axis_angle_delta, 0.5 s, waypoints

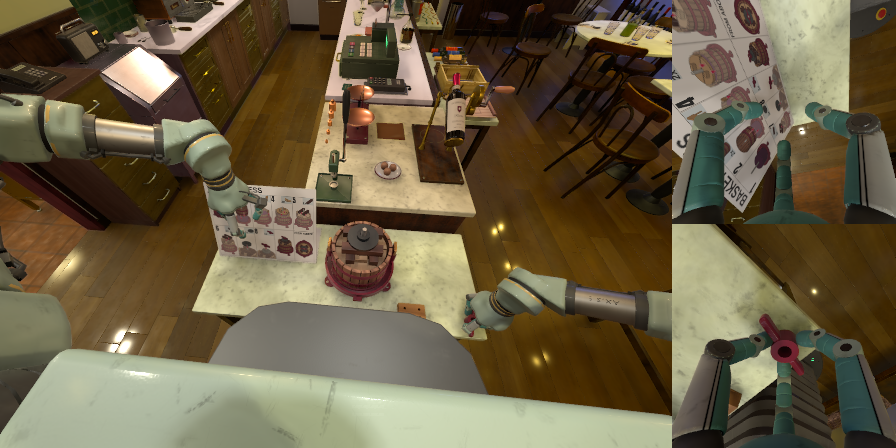R 310 -361 674, 0 0 -100, -97 -22 0, 30, tips 0 -22 146, 21 12 146, -19 11 147. L 447 287 873, 0 0 -100, -97 -26 0, 56, tips 0 36 146, 31 -18 147, -31 -18 146. Base. Head 5 54. Camera 98 7 1389, 58 6 -81, 9 -100 0

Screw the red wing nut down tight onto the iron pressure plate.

right position: 0.0 0.0 0.0; gripper: 0.9; thumb: 0.0 3.2 -1.9; index: -3.8 -2.1 -2.9; middle: 3.8 -2.2 -3.1
left position: 0.0 0.0 0.0; thumb: 0.0 0.0 0.0; index: 0.0 0.0 0.0; middle: 0.0 0.0 0.0
base: 0.0 0.0 0.0
